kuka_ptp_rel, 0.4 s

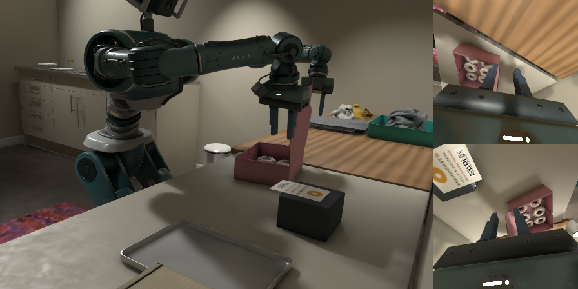R joints 90 41 -79 73 99 -92 -40, 560 -221 979, 1 25 -97, -96 26 6, 34. L joints 98 36 -93 66 109 -83 -53, 587 198 979, 4 -29 -96, 99 12 1, 35. Torso joints 346. Base. Camera 721 -1096 1157, -35 91 -24, 93 37 5

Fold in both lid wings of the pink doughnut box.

R: PTP_REL {A1 0.08, A2 -2.67, A3 1.07, A4 -6.29, A5 0.36, A6 -2.44, A7 -14.51}
L: PTP_REL {A1 -0.14, A2 -2.66, A3 0.52, A4 -4.28, A5 0.44, A6 -3.79, A7 -6.96}
